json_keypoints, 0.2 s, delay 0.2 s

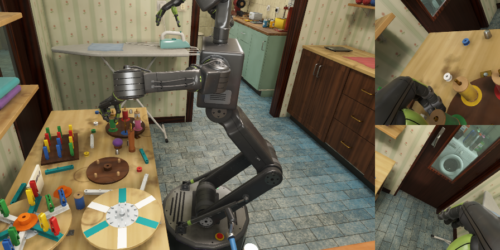R 287 -401 1206, 0 0 -100, 100 0 0, 96, tips 15 -12 123, 21 106 124, 4 106 125, -13 107 122, -28 104 102. L 478 87 852, 0 0 -100, -96 28 0, 21, tips 15 -29 124, 23 -65 125, 6 -64 124, -10 -43 56, -22 -42 51. Base. Camera 99 1139 1437, 3 -87 -49, -100 -6 5
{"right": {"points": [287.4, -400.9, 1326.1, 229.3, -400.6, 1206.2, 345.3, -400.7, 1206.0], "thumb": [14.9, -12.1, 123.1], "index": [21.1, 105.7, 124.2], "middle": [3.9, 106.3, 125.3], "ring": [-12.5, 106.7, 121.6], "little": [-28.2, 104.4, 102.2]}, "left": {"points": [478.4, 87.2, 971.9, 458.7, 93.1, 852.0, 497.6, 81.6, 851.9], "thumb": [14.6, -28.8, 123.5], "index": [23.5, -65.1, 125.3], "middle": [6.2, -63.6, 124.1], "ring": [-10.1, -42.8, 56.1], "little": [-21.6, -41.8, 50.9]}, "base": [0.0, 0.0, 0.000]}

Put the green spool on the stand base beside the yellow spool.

{"right": {"points": [287.4, -400.9, 1326.1, 229.3, -400.7, 1206.1, 345.3, -400.7, 1206.0]}, "left": {"points": [478.5, 87.6, 961.5, 458.1, 93.7, 841.5, 499.0, 81.6, 841.5], "thumb": [14.5, -26.4, 123.8], "index": [23.3, -67.1, 125.4], "middle": [6.3, -65.8, 124.2], "ring": [-10.5, -42.3, 55.8], "little": [-21.1, -41.8, 50.7]}, "base": [0.1, 0.0, 0.000]}
